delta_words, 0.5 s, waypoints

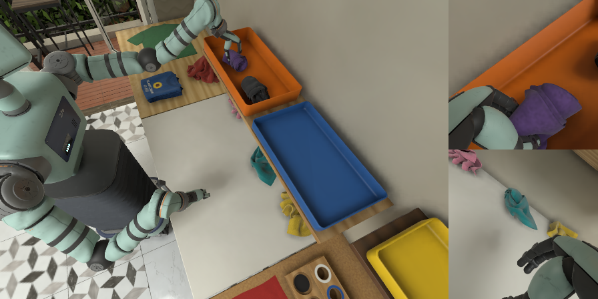R -100 793 249, -6 99 16, 94 0 33, 44, tips 12 11 105, 18 68 106, 3 68 106. L 41 559 767, 2 97 -24, -92 -8 -39, 13, tips 13 -27 104, 18 -53 105, 4 -52 104. Base. Camera 1696, 1 86 51, 100 -1 0

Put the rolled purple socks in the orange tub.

R away 1 tipaway 0t500500500i500500500m500499500 L left 4 down 10 near 2 tipnear 2 tipleft 5 close 12t501486495i499510497m500504499 B500500500
